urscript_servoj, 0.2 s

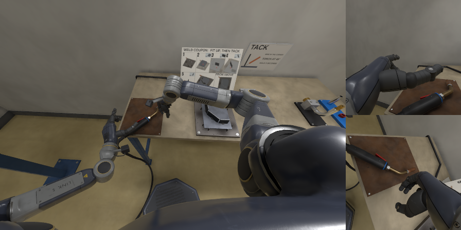R joints 36 70 -86 99 53 -81 44, 481 -95 123, -22 -9 -97, 93 27 -24, 31, tips 15 24 124, 24 70 126, 6 70 126, -10 40 66, -21 39 60. L joints 67 62 -138 114 -54 -62 145, 475 127 131, 67 -43 -61, -74 -31 -60, 71, tips 102 -18 85, 24 -130 110, 4 -78 125, -12 -78 122, -29 -79 109. Torso joints 660. Base. Camera 103 -21 647, 56 -17 -81, -29 -96 0
servoj([0.6295, 1.2162, -1.5013, 1.7243, 0.9325, -1.4095, 0.7759]) # right
rq_move(173) # right
set_thumb([0.015, 0.024, 0.124]) # right
set_index([0.024, 0.070, 0.126]) # right
set_middle([0.006, 0.070, 0.126]) # right
set_ring([-0.010, 0.040, 0.066]) # right
set_little([-0.021, 0.039, 0.060]) # right
servoj([1.1620, 1.0799, -2.4062, 1.9973, -0.9497, -1.0790, 2.5315]) # left
rq_move(68) # left
set_thumb([0.102, -0.018, 0.085]) # left
set_index([0.024, -0.130, 0.110]) # left
set_middle([0.004, -0.078, 0.125]) # left
set_ring([-0.012, -0.078, 0.122]) # left
set_little([-0.029, -0.079, 0.109]) # left
set_torso([0.660])
set_base([0.000, 0.000, 0.0000])

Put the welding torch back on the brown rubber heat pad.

halt
